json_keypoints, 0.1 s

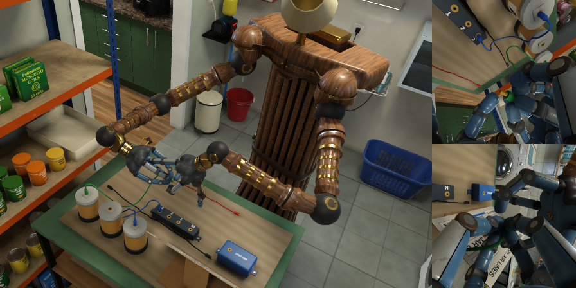R 701 -41 325, -43 80 -43, 48 60 64, 7, tips 0 -15 178, 12 1 179, 0 11 178, -14 0 181. L 691 -23 299, 27 -52 -81, 88 47 0, 30, tips 0 25 163, 143 0 160, 0 -24 163, -132 0 169. Base. Camera 1339 731 1364, -58 -50 -65, -71 69 11
{"right": {"points": [752.4, -136.5, 375.9, 694.9, -48.8, 316.0, 707.8, -32.6, 333.3], "thumb": [0.0, -15.2, 178.2], "index": [11.8, 0.5, 178.7], "middle": [-0.1, 11.3, 178.1], "ring": [-14.2, -0.5, 181.1]}, "left": {"points": [658.0, 39.6, 395.8, 712.7, -11.1, 298.6, 668.6, -34.5, 298.8], "thumb": [0.0, 25.1, 162.9], "index": [143.5, -0.1, 159.7], "middle": [0.3, -24.5, 162.9], "ring": [-132.0, 0.1, 168.9]}, "base": [0.0, 0.0, 0.000]}

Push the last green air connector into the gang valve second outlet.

{"right": {"points": [751.0, -133.6, 372.4, 694.8, -43.8, 315.3, 704.4, -31.8, 328.1], "thumb": [0.0, 9.9, 161.1], "index": [-24.2, -1.4, 150.8], "middle": [0.8, -23.6, 151.1], "ring": [28.7, -0.4, 147.2]}, "left": {"points": [657.4, 41.4, 399.4, 711.9, -10.4, 302.8, 669.1, -33.2, 303.0], "thumb": [0.0, 23.8, 162.5], "index": [145.3, -0.1, 157.3], "middle": [0.3, -24.4, 163.3], "ring": [-155.0, 0.1, 147.9]}, "base": [0.0, -0.1, 0.000]}
